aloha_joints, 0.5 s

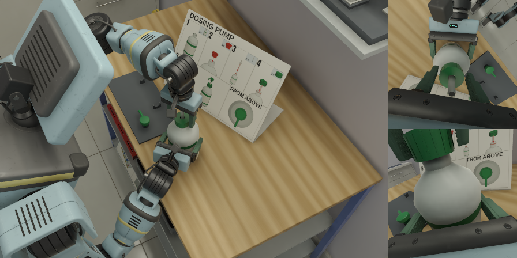R joints 34 2 -16 126 -150 57 -20, 523 -45 92, 74 64 -21, 65 -76 0, 99. L joints 132 2 -88 73 -78 97 -77, 517 -47 196, 0 1 -100, -52 86 0, 60. Torso joints 376. Camera 185 -723 1210, 28 50 -82, 88 -48 0
[2.311, 0.030, -1.529, 1.269, -1.366, 1.688, -1.345, 0.54, 0.602, 0.033, -0.277, 2.205, -2.611, 0.992, -0.347, 0.90, 0.376]

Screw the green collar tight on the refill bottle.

[2.351, 0.037, -1.596, 1.277, -1.307, 1.631, -0.299, 0.54, 0.597, 0.034, -0.277, 2.202, -2.609, 0.986, -0.350, 0.87, 0.378]
